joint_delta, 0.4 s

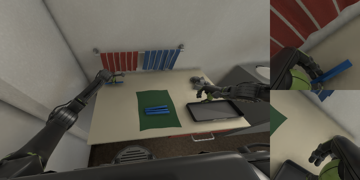R joints -2 118 -37 119 50 -12 63, 373 -455 885, 0 0 -100, 100 0 0, 21, tips 15 29 124, 24 65 126, 6 65 126, -10 40 66, -21 39 60. L joints 50 17 -49 73 15 -67 46, 650 115 814, 12 0 -99, -99 -5 -12, 11, tips 15 -31 125, 24 -57 126, 6 -57 125, -10 -42 56, -22 -41 51. Torso joints 393. Base. Head -6 50. Camera 99 -10 1357, 63 -6 -77, -10 -100 0

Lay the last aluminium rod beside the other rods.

R500500500500500500500501t500500500i500500500m500500499r500500500l500500500 L497499499509496493505489t501487496i498507498m500505498r499500500l501501501 B500500500 E500500
